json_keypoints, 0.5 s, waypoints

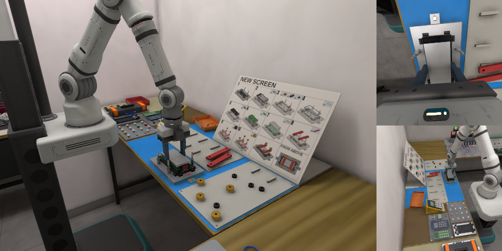R 293 -359 871, 0 0 -100, 100 0 0, 58. Base. Camera -90 -1068 1305, 49 79 -37, 84 -54 -3
{"arm": {"points": [292.8, -358.4, 991.1, 254.4, -358.8, 871.0, 331.9, -358.5, 871.2]}, "base": [0.0, 0.0, 0.000]}

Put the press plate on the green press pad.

{"arm": {"points": [293.6, -358.9, 983.1, 257.0, -358.4, 863.3, 329.3, -359.0, 863.0]}, "base": [-0.1, 0.0, -0.001]}
